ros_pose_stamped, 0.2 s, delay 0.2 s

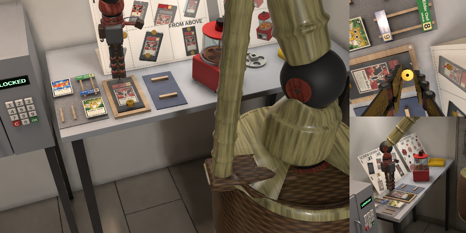R 520 413 59, 0 0 -100, 100 0 0, 22. Camera -567 368 775, 75 -10 -65, -13 -99 0
pose: {position: {x: 0.5202, y: 0.4126, z: 0.0591}, orientation: {x: -0.707, y: -0.707, z: -0.001, w: 0.001}}
gripper: {position: 0.0223}

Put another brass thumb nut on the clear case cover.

pose: {position: {x: 0.5208, y: 0.4122, z: 0.0498}, orientation: {x: -0.707, y: -0.708, z: -0.001, w: 0.000}}
gripper: {position: 0.0180}
